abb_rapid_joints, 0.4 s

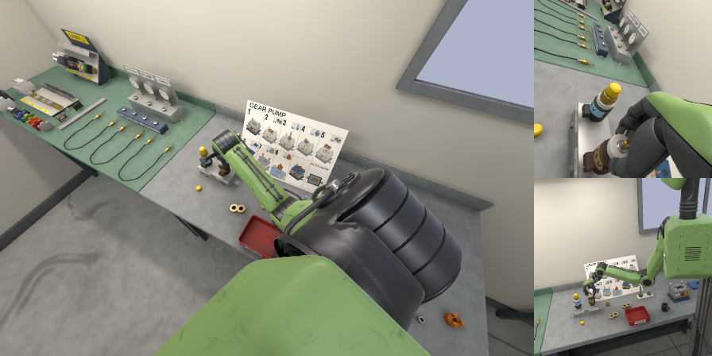R joints 18 10 92 -74 16, 582 -247 1022, 0 0 -100, 96 -28 0, 30, tips 15 24 124, 24 69 125, 7 70 125, -10 40 62. Torso joints 917. Head -43 58. Camera 102 -48 1658, 39 -36 -84, -68 -73 0
MoveAbsJ [17.8,10.0,91.8,-74.0,16.1], vmax, fine, tool0;
g_MoveTo 30.4;
Set_thumb [15.1,24.1,124.2];
Set_index [24.0,69.0,125.3];
Set_middle [6.6,70.0,125.1];
Set_ring [-9.8,40.3,61.6];
Set_torso [916.7];
Set_head [-43.0,57.6];

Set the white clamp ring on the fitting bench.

MoveAbsJ [19.5,9.3,100.5,-84.1,14.8], vmax, fine, tool0;
g_MoveTo 15.4;
Set_thumb [16.2,40.6,120.2];
Set_index [22.9,59.3,123.4];
Set_middle [6.4,60.4,122.2];
Set_ring [-9.8,41.3,57.1];
Set_head [-42.9,57.6];
